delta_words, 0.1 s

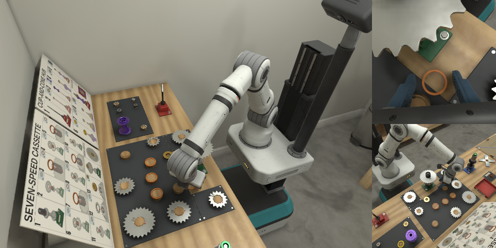R 36 742 535, 15 91 40, 90 5 -44, 58. Camera 762, 2 66 75, 100 -3 0

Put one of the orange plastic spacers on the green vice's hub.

R left 1 down 5
